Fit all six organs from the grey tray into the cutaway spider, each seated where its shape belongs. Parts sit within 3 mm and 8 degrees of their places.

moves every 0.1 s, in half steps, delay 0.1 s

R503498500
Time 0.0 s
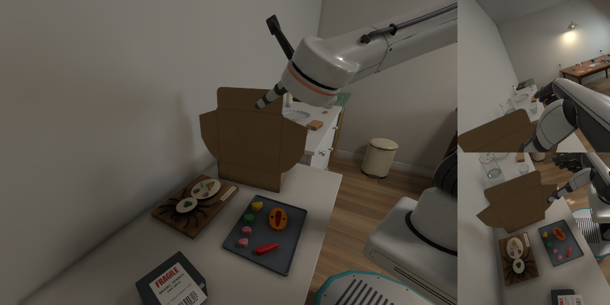C528 R539534400469553579586479547136t521485675i530648677m506649678r482650673l460647646e632491351

Ri499500500m500498500
Ri497500500m500473498r500485502l500497502
R501500502i494500500m501437479r501441491l502469509
Ri493500499m502422446r502416458l509424494
Rm503443438r503428424l511413455
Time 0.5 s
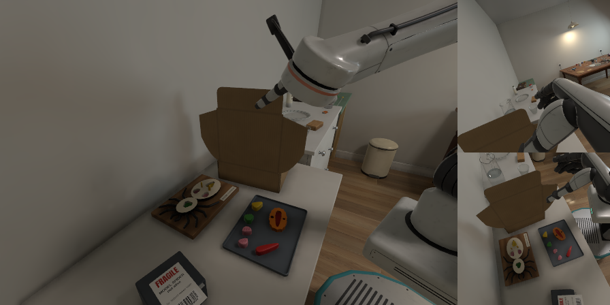C528 R539534400469553579586479547119t521485675i526648677m506602667r483610671l461628653e632491351

Rm502475455r501466432l506444432
Rm501495482r501493463l502483450
Rm500498491r501500491l499502478
Ri499501500m500500494r501500498l501501494
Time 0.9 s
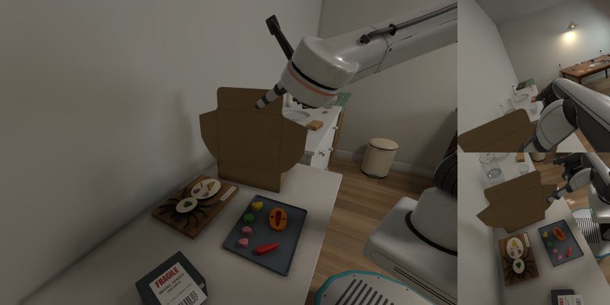C528 R539534400469553579586479547097t521484675i522643678m508562610r485557595l469555589e632491351

R509508496496496498500t500506501i499496500l501501495
R518524485491490494500t500511501i500490500
R529540472485484493500t500513501i500488500
R535554463479478491500t500513500i500489500
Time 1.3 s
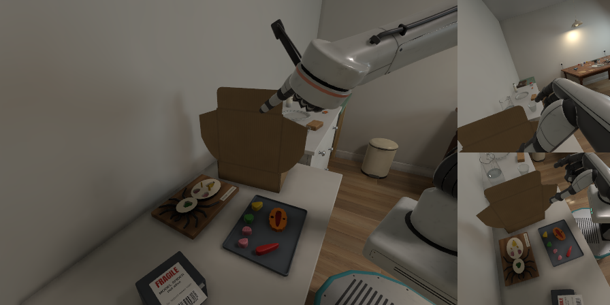C528 R541538398467557575583479552085t522493676i521635678m509562606r486557594l470556585e634491352

R539560462475476488500t500513500i500488500
R543564460475474488500t500513500i500488500
R542566458475474488500t500513500i500489500
R542570458474474487500t500512500i500488500
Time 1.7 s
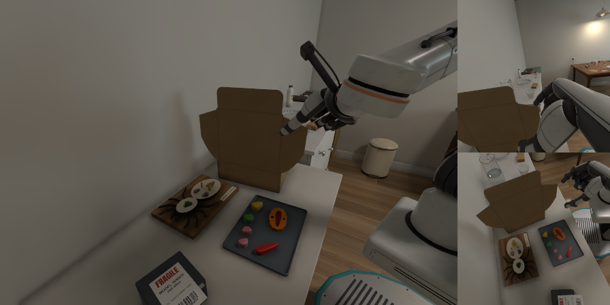C528 R549553388459571558570483570061t522509677i521621678m509562606r486557594l470556585e648490355

R539568462475474486500t500511500i500488500
R542570463474472487500t500510500i500488500
R541570464474472487500t500510500i500489500
R539570462475474486500t500509500i500495500
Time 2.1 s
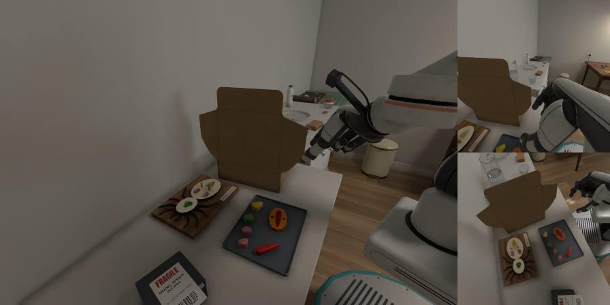C528 R557569378457583536553491584041t522522677i522606678m509562606r486557594l470556585e661491360

R531558468479478488500t500509500i500495500
R527548476483482490500t500508499i501489498m500500498r500500498l501500499
R518528487489488495500t499500500i500497500m500500499r500500499l501500500
R508510494t500501500i500498500
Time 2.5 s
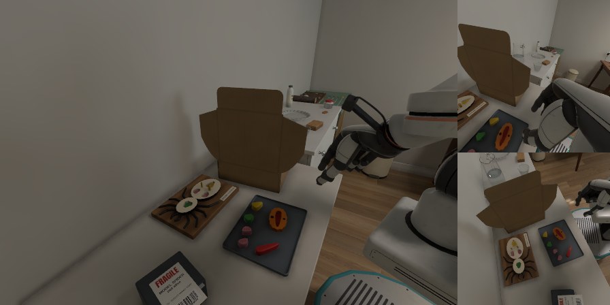C528 R563582370459590518538499592025t521533676i522596677m509562604r486557593l470556584e671494364

Rt501513498i501489498m500500498r500501498l500500498
Rt500502500i499502500m500500501r500500501l500500501
R501498502499500498500r500500501
hold
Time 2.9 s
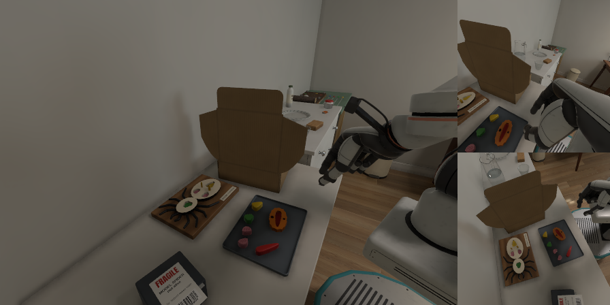C528 R564582370459590517538500592018t522538676i522594677m509562604r486557593l470556584e671494365

R496502501499498498500t500498500i499501500
R475508496499492496500t501507499i501493499m500500499r500500498l500500499
R453516489500484493500t500502500i500498500m500500501r500500499
R428524482499476488500t501508499i501492499m500500499r500500499l500500498
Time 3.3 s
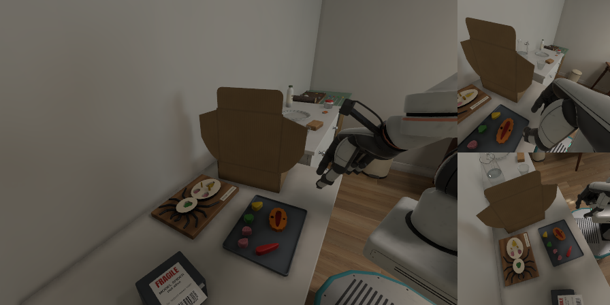C528 R560584369461591515534499594020t522537676i522596678m509562605r486557593l470556585e670493363

R413530478498470487500t501516496i501485496m500500496r500501496l501501496
R406534478499466488500t500502500i500497500m500501500r500500501l501500500
R406536478499466488500t499493502i498507502m500500502l501500502
R405540477497464490500i498512503r500500503l500500502
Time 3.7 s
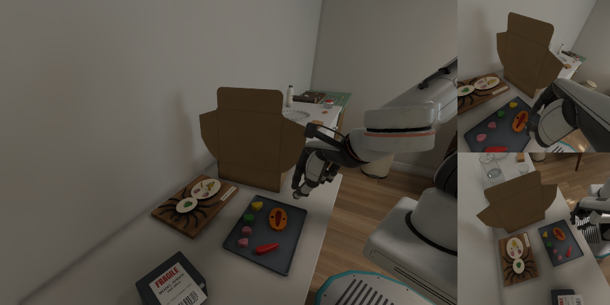C528 R541591364469595506512497599008t522546674i523588676m509562603r486557592l470556582e654490357

R408546477499466491500l500500501
R413554478499468491500
R419562479499470491500
R431570482500474493500
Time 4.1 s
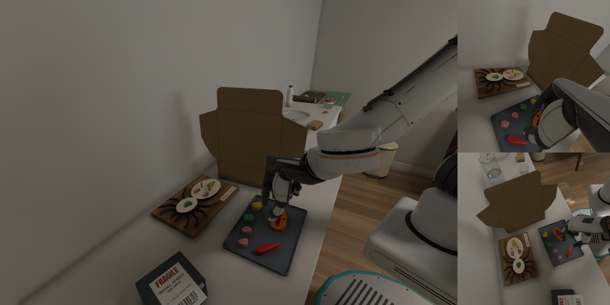C528 R522603359479598499488498599022t521536677i521597678m509562606r486557594l470556584e635491351

R445570485499478496500
R459562490499482496500
R477544495499490498500
R490522497498496501500
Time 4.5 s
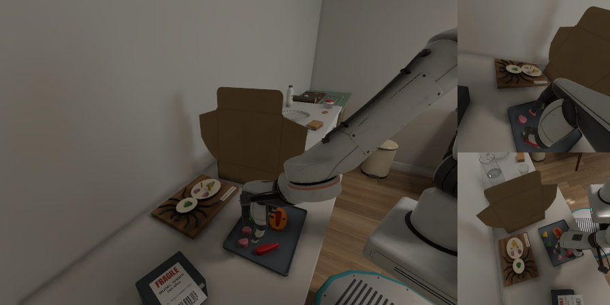C528 R511618355486599496473500596022t521536677i521597678m509562606r486557594l470556584e616496347

hold
hold
hold
hold
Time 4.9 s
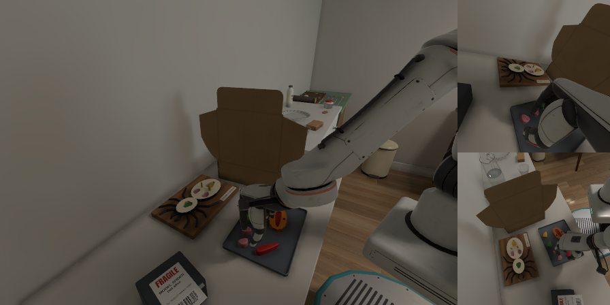C528 R510619355485599495473500596022t521536677i521597678m509562606r486557594l470556584e616496347

hold
hold
R501496502
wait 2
R501502502
R496516508
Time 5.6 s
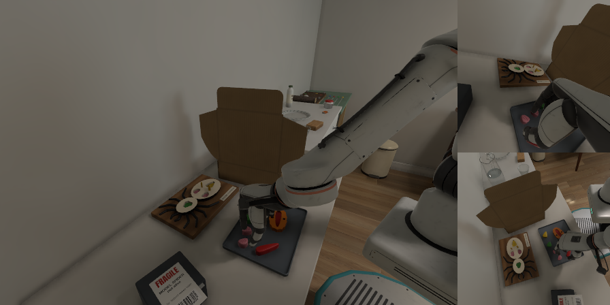C528 R510619355485599495473500596022t521536677i521597678m509562606r486557594l470556584e616496347

R490532514
R490538514
R495534511
R496530505
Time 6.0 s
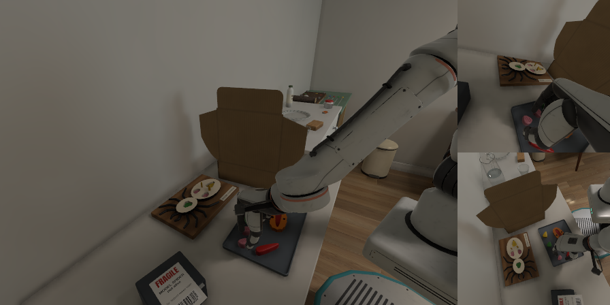C528 R508625357485599495473500596022t521536677i521597678m509562606r486557594l470556584e612498346

R498526501502500499500
R500514500
hold
hold
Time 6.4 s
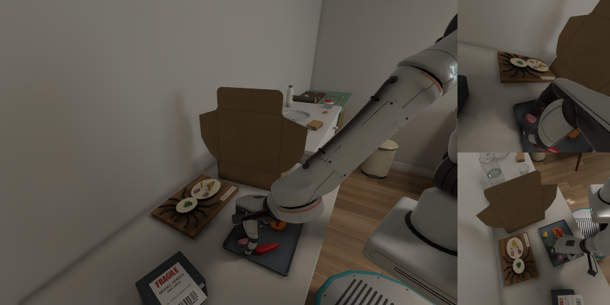C528 R508631358486599496473500596022t521536677i521597678m509562606r486557594l470556584e608500346

Rt500505500i500496500
R500498500t500507500i500494500
Rt500507500i500494500
Rt500506500i500493500
Rt500505500i500493500
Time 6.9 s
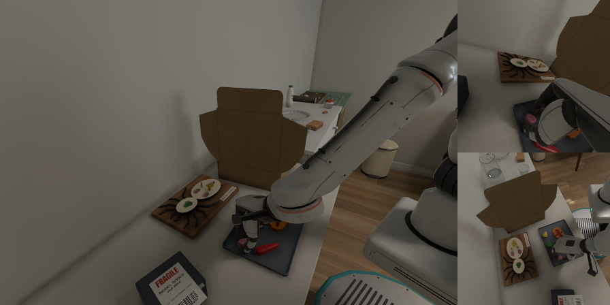C528 R507630358486599496473500596012t521543677i522592678m509561606r486557594l470556584e607500346

Rt500505500i501493500
Rt500505500i501493500
Rt500502499i500496499
Rt501507497i501492497m500500498r500500498l500500499
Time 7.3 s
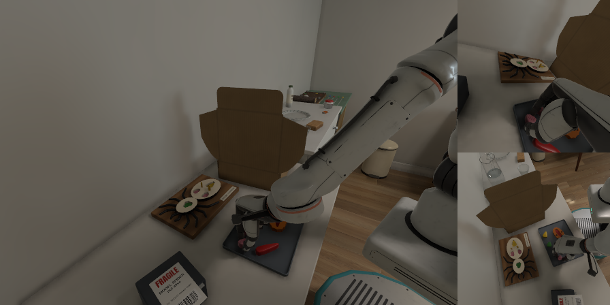C528 R507630358486599496473500596006t521546677i522586679m509561606r486557594l470556584e608500346

Rt501512496i502488496m500499495r500500496l501500496
R502498499t501514496i502488496r500500496
Rm500500495r500500496l501501496
Rm500500495r500500496l501501496
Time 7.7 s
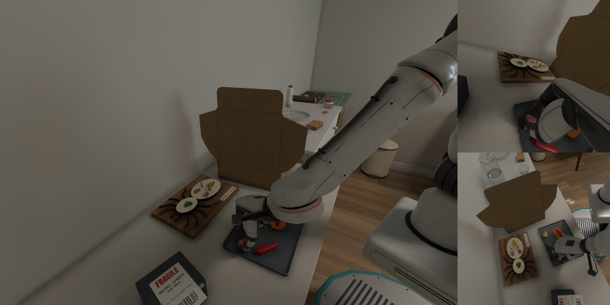C528 R507630358486599496473500596004t521547676i522584678m509561602r486557590l470556581e608500346

R501498502r500500496
Rm500500496r500501496l500501497
Rm500500496r500501496l500501497
hold
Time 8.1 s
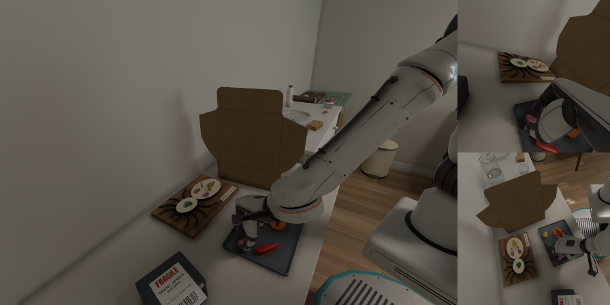C528 R507630358486599496473500596005t521547676i522584678m509561597r486557586l470557577e608500346

Rt502513496m500500496r499501496l500501497
Rm500500496l500501497
hold
Rm500501497r500502499l500501499
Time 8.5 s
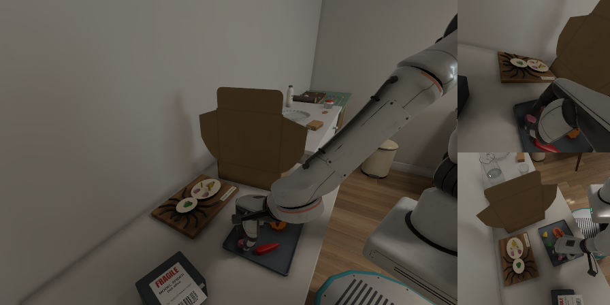C528 R507630358486599496473500596005t521547676i522584678m509562592r486558581l469559573e608500346

hold
Rm500502499r500502499
R503494500
R501478502
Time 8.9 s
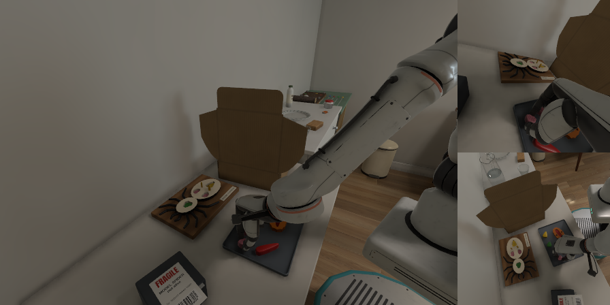C528 R507630358486599496473500596005t522547676i522584678m510563589r486560580l469560572e608500346

R500458503
R497446507498498501500
R492442513498496501500
R481432528498490501500
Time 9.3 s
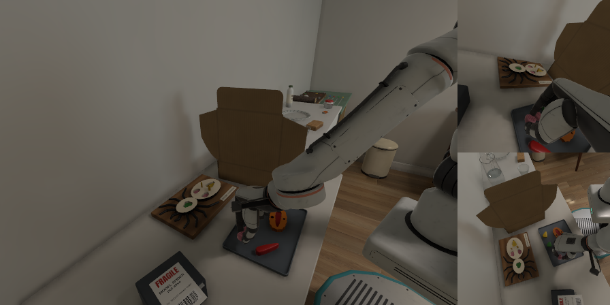C528 R507621359485599495472500596005t522547676i522584678m510564589r486560580l469560572e612498347

R471428542500484500500
R462428557500476500500
R456440566499472498500
R453458575499470498500
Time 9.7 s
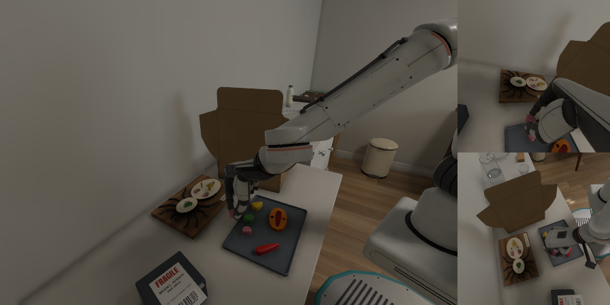C528 R500607369486599493458501591005t522547676i522584678m510564589r486560580l469560572e618495351

R453474575499470498500
R456490573498470501500
R458500572498472501500
R460508572500474503500
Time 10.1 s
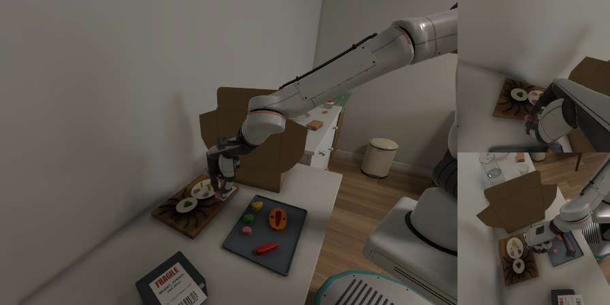C528 R488603386492599488436504577005t522547676i522584678m510564589r486560580l469560572e613497359

R461512567501476504500
R466518563502478503500
R468524562502480503500
R470532555500482503500
